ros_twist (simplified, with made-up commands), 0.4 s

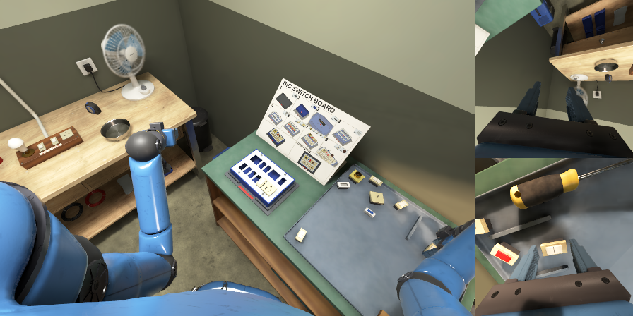R 429 -616 39, 0 0 -100, -72 69 0, 62. L 543 358 289, 75 23 -62, -30 95 0, 50. Base. Camera 102 15 824, 58 13 -80, 21 -98 0

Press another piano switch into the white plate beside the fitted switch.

right_twist: {linear: {x: 0.000, y: -0.001, z: -0.010}, angular: {x: 0.00, y: 0.00, z: 0.00}}
right_gripper: {position: 0.022}
left_twist: {linear: {x: 0.000, y: 0.000, z: 0.000}, angular: {x: 0.00, y: 0.00, z: 0.00}}
left_gripper: {position: 0.051}
cmd_vel: {linear: {x: 0.000, y: 0.000}, angular: {z: 0.000}}
